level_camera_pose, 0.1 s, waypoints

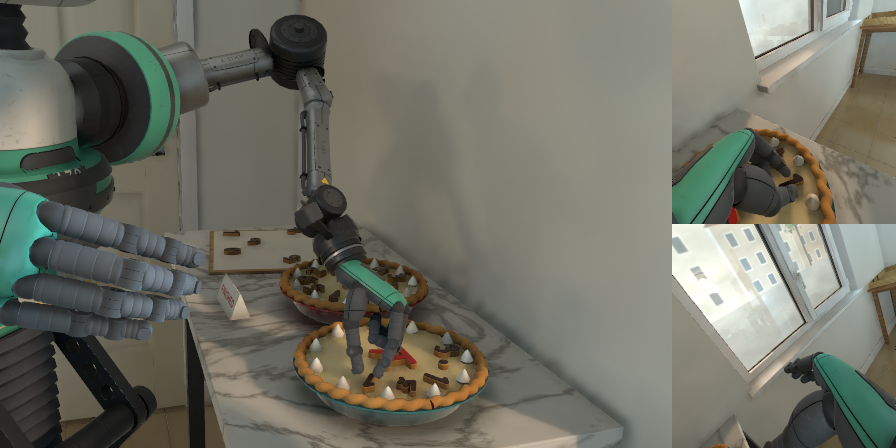R -134 146 446, 63 39 67, 75 -7 -66, 96, tips 15 -12 123, 21 106 124, 4 106 125, -13 107 122, -28 104 102. L 54 406 802, -14 89 -43, -95 0 31, 3, tips 16 -35 125, 16 -61 126, 6 -44 68, -10 -42 60, -22 -40 55. Base. Camera 473, 1 27 96, 100 -3 0
R466536362563539567575493434096t500500500i500500500m500500500r500500500l500500500 L514601450486589457405500531003t500500500i500500500m500500500r500500500l500500500 B500500500

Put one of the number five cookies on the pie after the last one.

R467537361563539567574493434096 L513597453486589457405500531005t500502500i499499500m500501504r500500502l501501503 B499500500
